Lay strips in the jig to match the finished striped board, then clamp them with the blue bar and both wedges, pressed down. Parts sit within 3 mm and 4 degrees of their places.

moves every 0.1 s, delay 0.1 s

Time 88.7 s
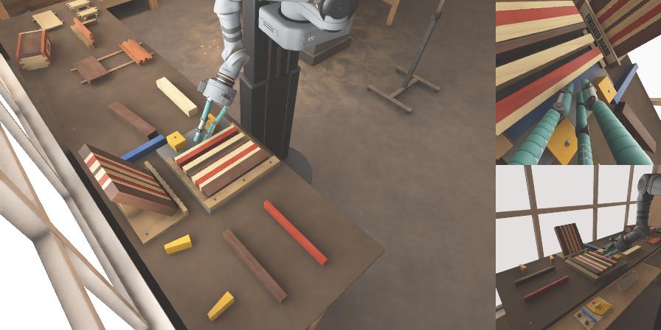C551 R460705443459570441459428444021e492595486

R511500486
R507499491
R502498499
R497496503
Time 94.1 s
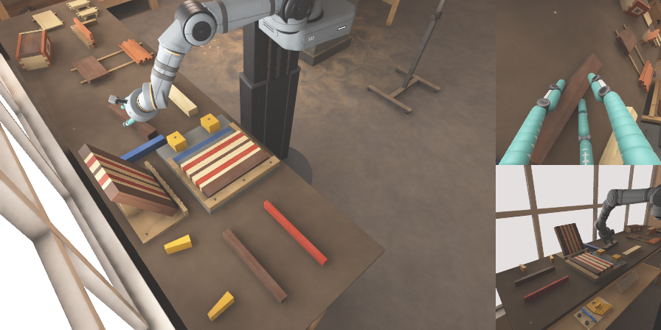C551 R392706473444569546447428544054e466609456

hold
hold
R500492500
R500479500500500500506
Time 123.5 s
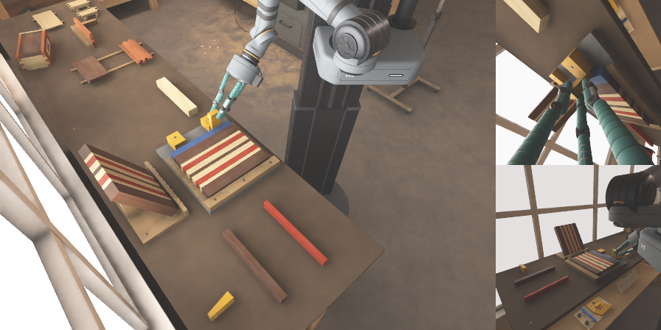C551 R475693461449570450556571542026e523584487

R500505499e495503504
R499502500
hold
hold
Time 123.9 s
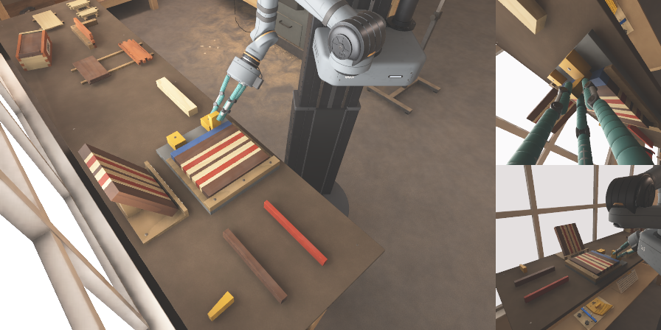C551 R475695461449570450556571542026e521585488

hold
R500502500
hold
R499502500
hold
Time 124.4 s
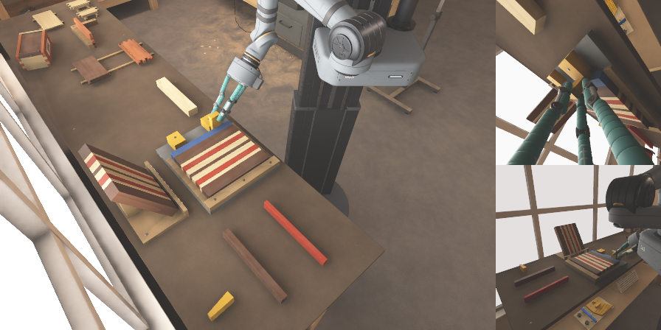C551 R475695461449570450556571542026e521586488

hold
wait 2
R499501501500500500514
hold
hold
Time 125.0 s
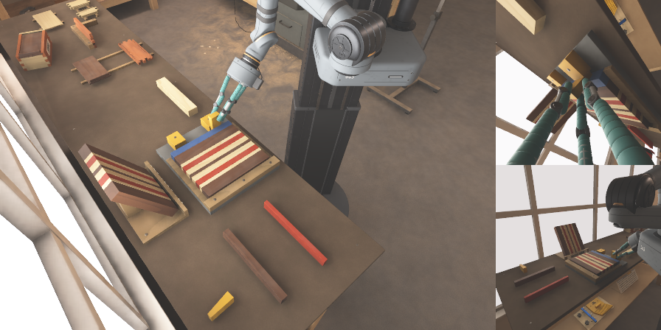C551 R475696461449570450556571542028e521586488

hold
R501500499
hold
R500492500
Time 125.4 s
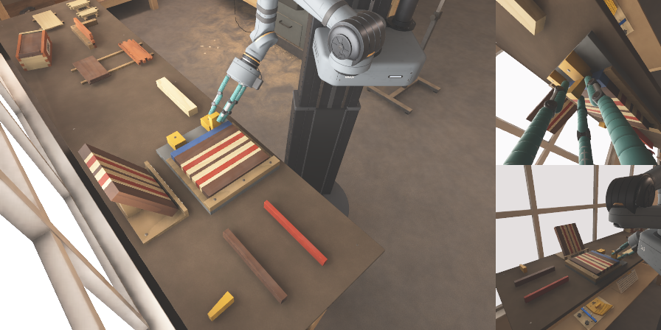C551 R475696461449570450556571542040e521586488

R500479500
R500465500
R500454499
R501456492497503498500
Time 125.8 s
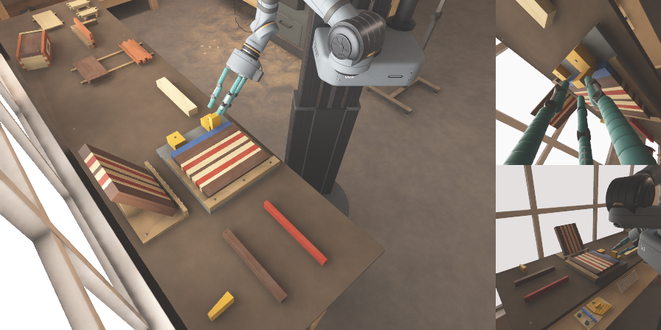C551 R475685461449570450557571542040e523579486

R502470479493508494500
R502486465489513490500
R503499452485518486500
R504505445483521484500
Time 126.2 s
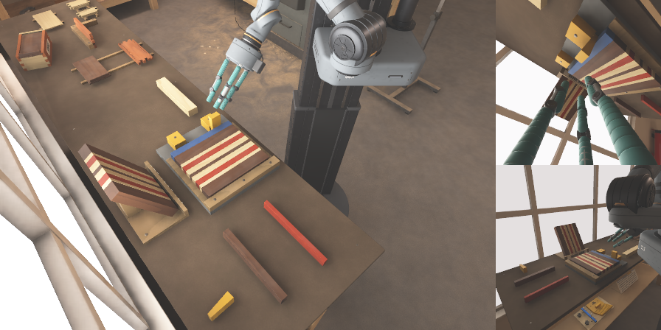C551 R476674451449570450569568525040e525566477

R505506444483522484500
R506506445484523484500
R506506445484523484500
R505506444483522484500
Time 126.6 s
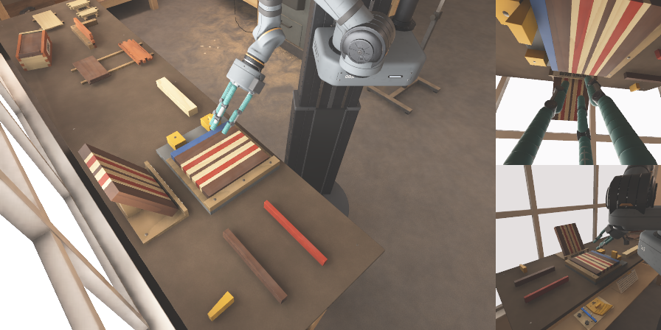C551 R479677424450571450586546479040e520566458

R505506445483522484500
R505506444483523484500
R505506444483523484500
R505505443483523484500
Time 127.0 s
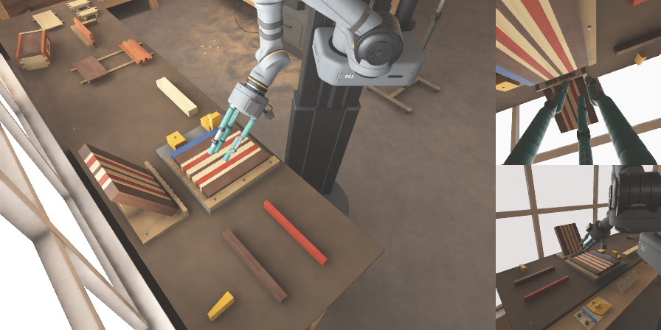C551 R481679403451571450582519446040e519567443

R504505444484523484500
R504505445484523484500
R505505446484522485500
R504504454486519487500
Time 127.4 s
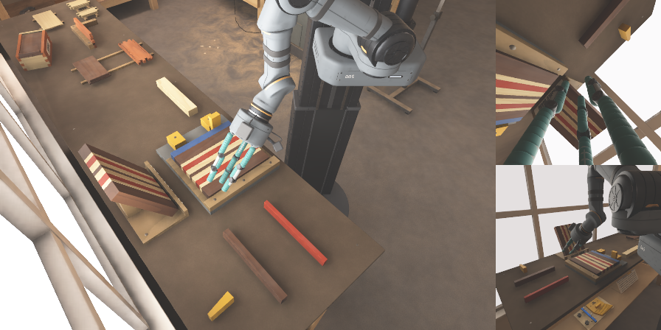C551 R483682379451571450560485421040e523570420

R503503466489514490500
R502503471491512491500
R503504464489515489500
R504504454487519487500
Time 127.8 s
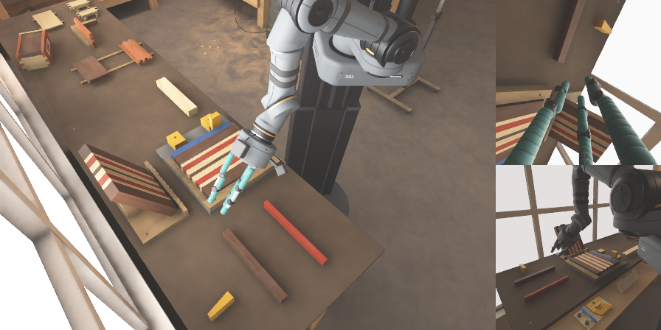C551 R484684364452572450537464414040e529572407

R505505447485521485500
R505505444484522484500
R505505445484523484500
R505505445484523484500
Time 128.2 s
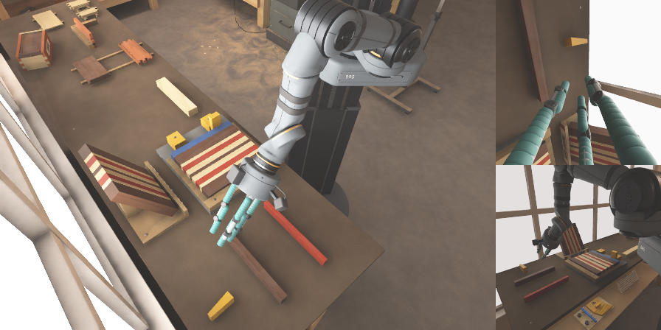C551 R487686341452572450499442419040e536577393

R505506444484523483500
R504509449485521485500
R503514456487518487500
R502518469490513491500
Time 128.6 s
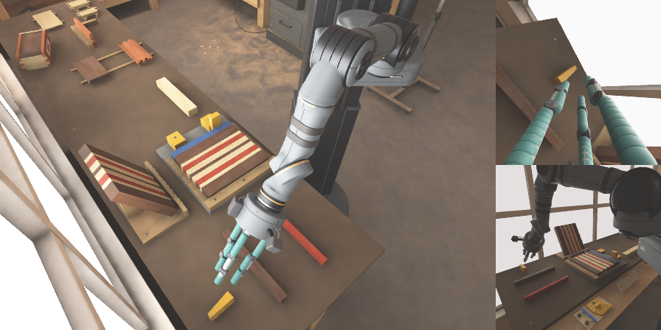C551 R489690318453572450459431440040e543584381

R500518486495507496500
R499514496498502499500
R499508500
R499504501
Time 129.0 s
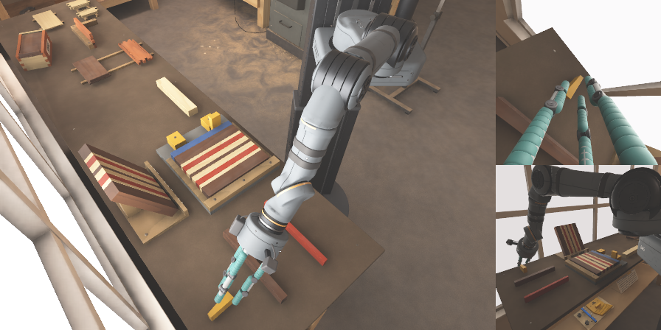C551 R490696312452572449449431449040e544594376

hold
hold
hold
hold
R498510501
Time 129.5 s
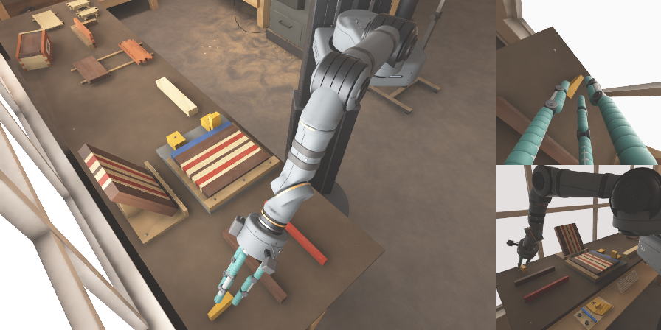C551 R489697312452572449450430449040e544595376

R497520501
R497522500
R499517500
R501511500
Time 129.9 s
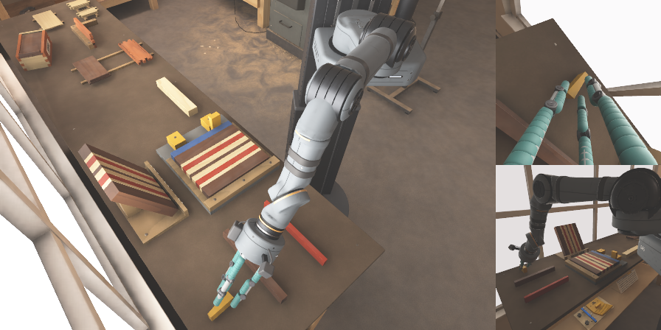C551 R488705313452572449450431449040e542602375

R501505500
hold
hold
hold
hold
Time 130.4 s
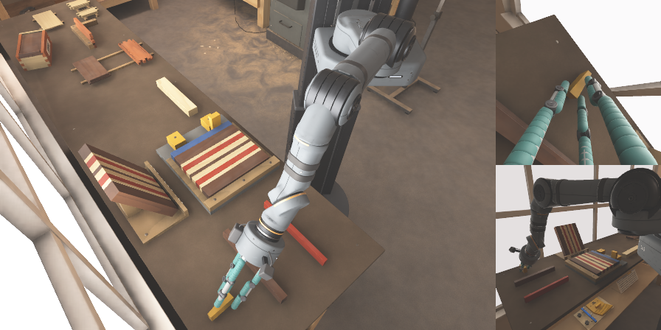C551 R489707313452572449450430449040e542603375

R500500500500500500483
hold
hold
hold
hold
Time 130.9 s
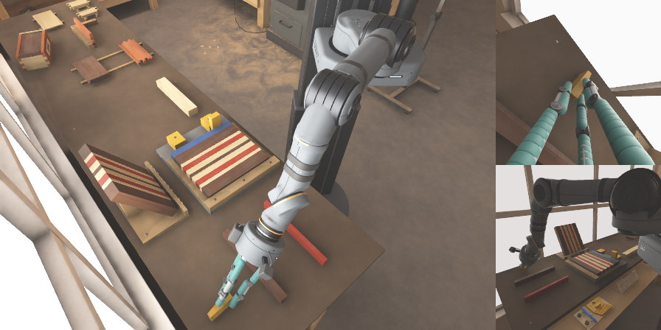C551 R488707313452572449450430449026e542603375

hold
R500493500
R500480500
R500464500500500500507
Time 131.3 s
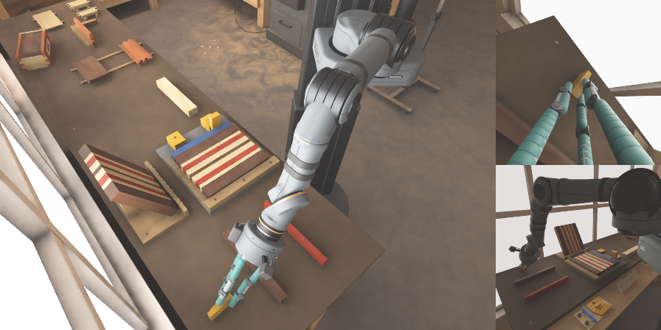C551 R488705313452572449450430449026e542602375

R501452500
R500446502501500500500
R499445503502499501500
R495452513504494504500
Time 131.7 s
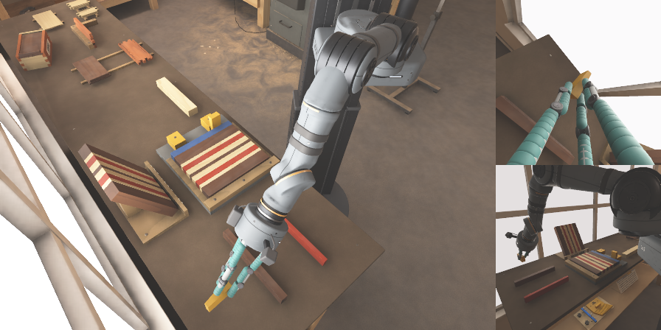C551 R489681313452572449451430447026e546581380

R490465527508487509500
R485480541511481513500
R482493550514478516500
R482501553515476517500
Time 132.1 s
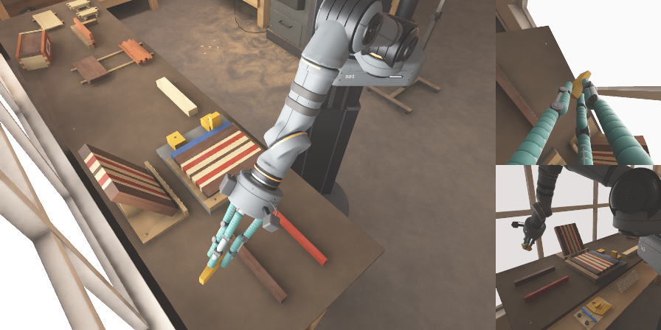C551 R484671326452571448474432431026e544571387

R482504553516475517500
R483503552516475517500
R482503554516475517500
R483503554515475517500
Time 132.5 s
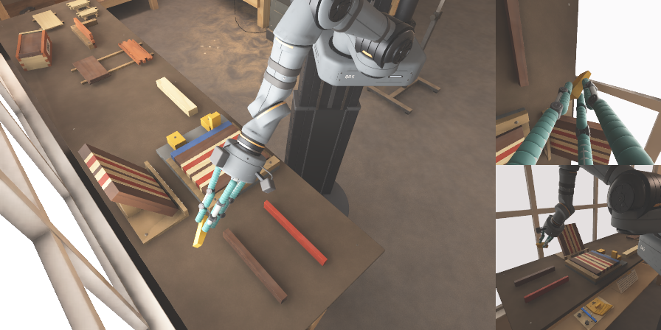C551 R477672348453570447519449416026e534566399

R483503553515475517500
R482503553515475518500
R482503553515476518500
R483503553515476518500
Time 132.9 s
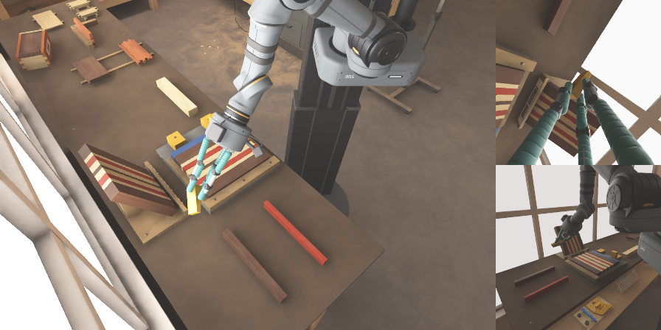C551 R469673371455570445560477423026e522565415

R483503553515476518500
R483503553514476519500
R483503552514476519500
R483503553514475519500
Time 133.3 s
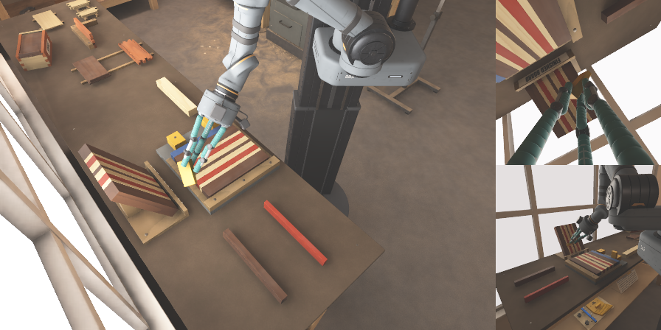C551 R462674393456569443585512448026e513566433

R483502552515476518500
R483502552514476519500
R483503552514476519500
R483503553514476520500
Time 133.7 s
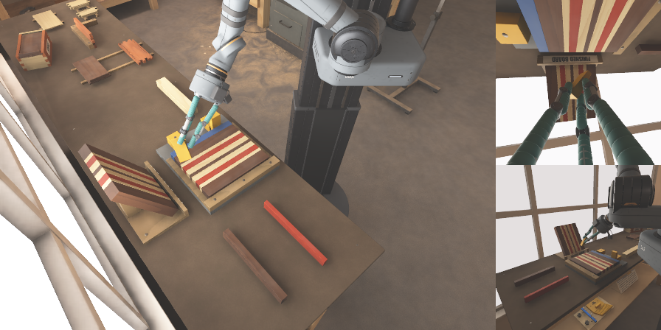C551 R454675418458568441588548492026e505570456

R483502553514477519500
R485507547512480517500
R489515536509484514500e494521524
R492520522506490510500
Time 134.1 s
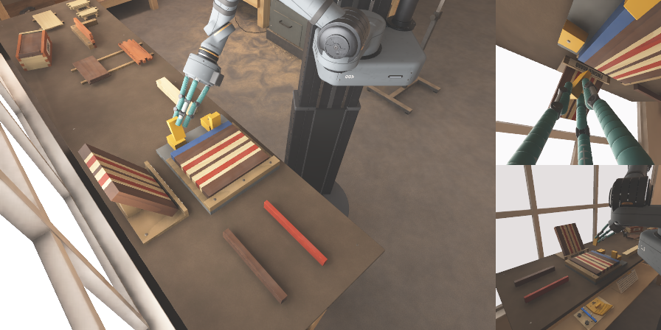C551 R447679438459568439570567526026e501576470

R497519509504496504500
R499514502
R500508500
R500503500
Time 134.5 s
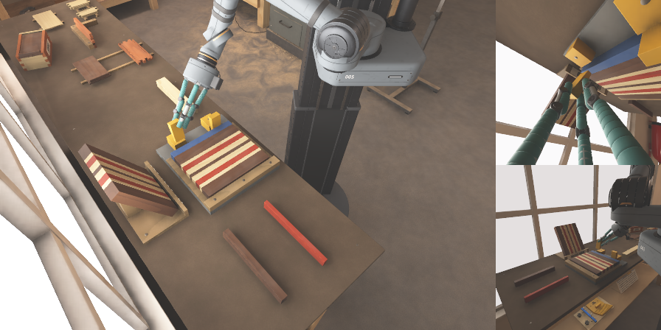C551 R446685441459568440566568531026e500581472

R500501500
hold
hold
R501507501498500499500
R501513501
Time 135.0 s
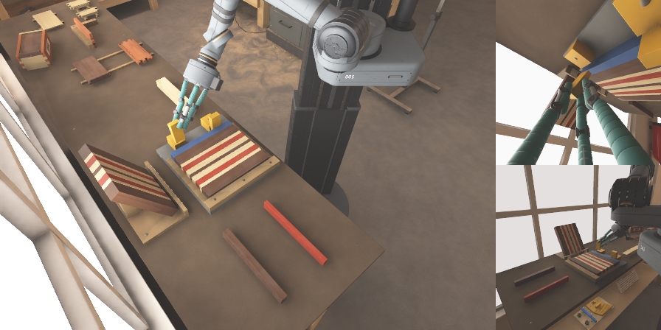C551 R446685441458568440566568531026e500582472

R500513501
R500509500
R500505500
R500503500502500501500
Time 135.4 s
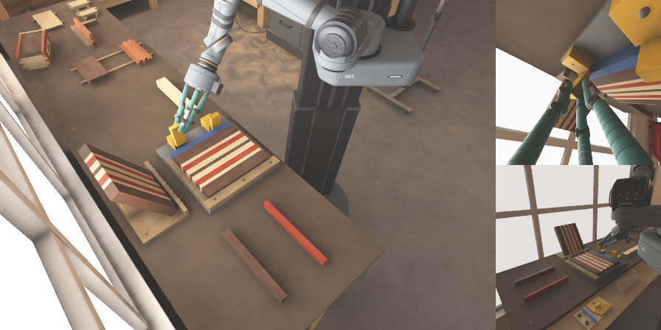C551 R446690441459567438567568530026e498587474

R501501499506500505500
R503501497509501508500
R504503495509501508500
R505506496507500506500
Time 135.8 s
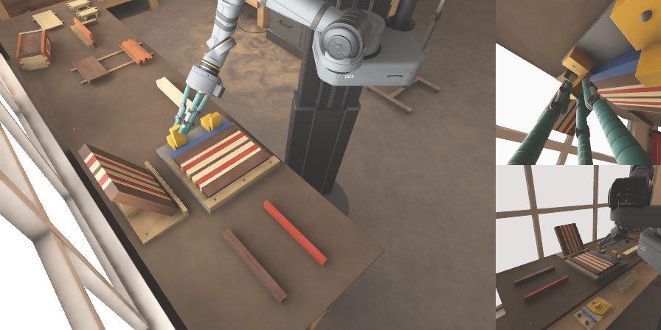C551 R447691440454569444562570535026e501586470

R503508498505500503500
R502508498503500501500
R501508498
R501508498
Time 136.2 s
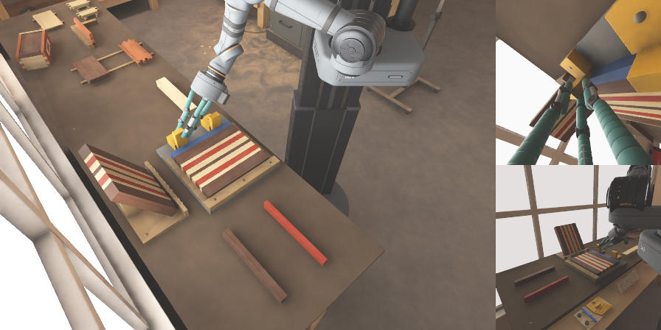C551 R448694439450570449559570540025e505587466

hold
R500502500
hold
hold
hold
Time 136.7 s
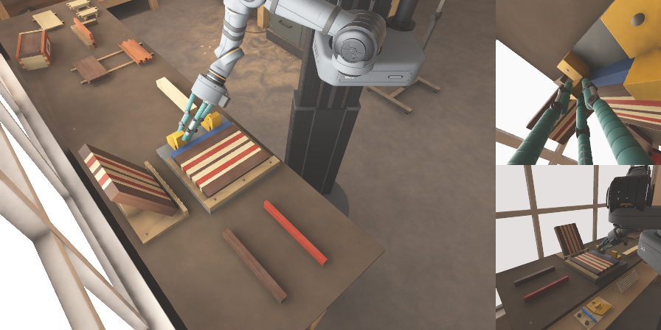C551 R449696439450570449558570541025e505589466

R500500500500500500514
hold
hold
hold
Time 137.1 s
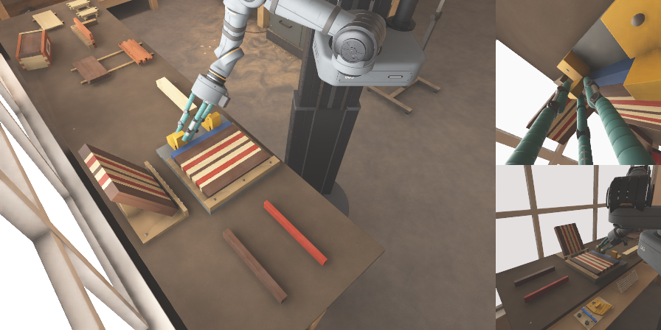C551 R449696439450570449558570541037e505589466

hold
hold
R500494500
R500482500
R500469500
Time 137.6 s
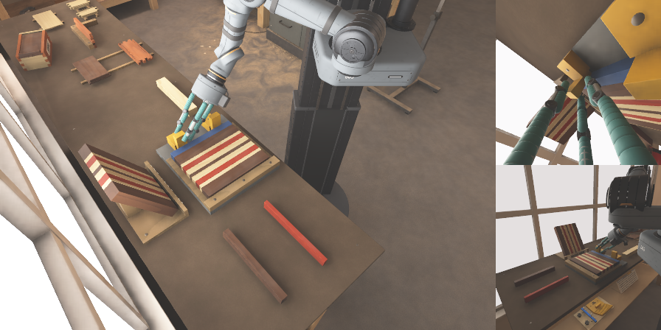C551 R448695439450570449558571541040e505588466

R500457500
R504453504500500500540
R511454510500500500540
R518458517499499500540
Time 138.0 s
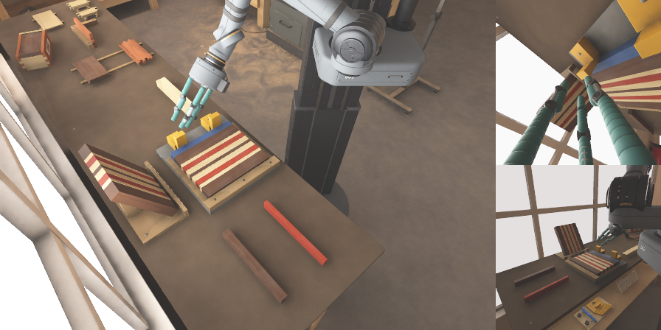C551 R449679439450571450558570541041e510574464

R522462522499499500540
R521470522499499500540
R516478516500499500536
R510488509
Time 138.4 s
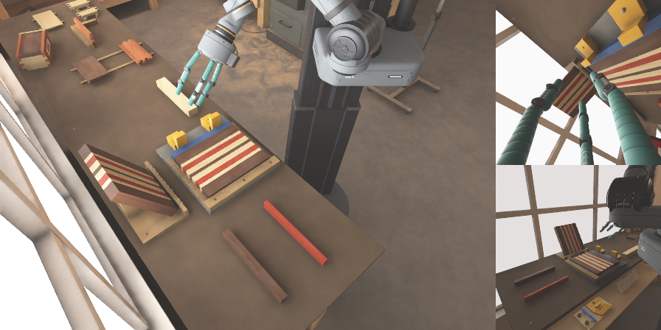C551 R457662448449570450558571540073e520560467

R504495504
hold
hold
hold
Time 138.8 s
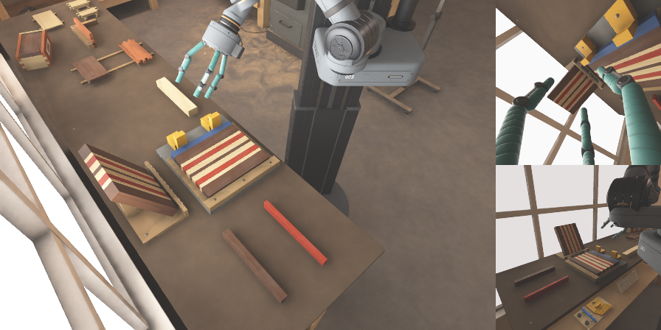C551 R460659450450570450558571541100e522557468

hold
hold
hold
hold
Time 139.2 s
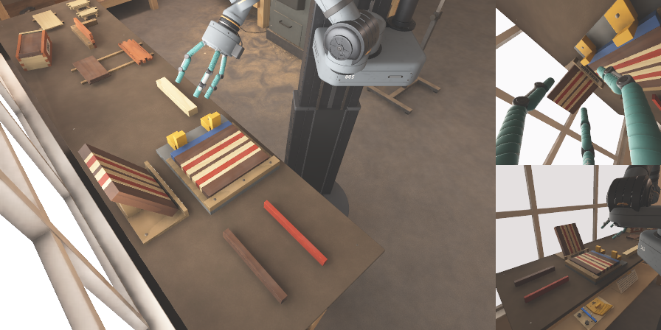C551 R460659450450570449558571541100e522557468

hold
hold
hold
hold
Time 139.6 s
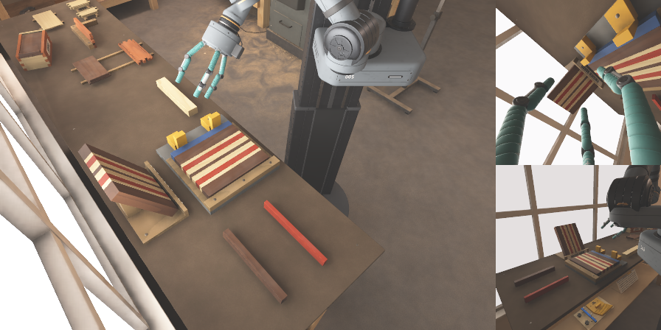C551 R460659450450570449558571541100e522557468

done
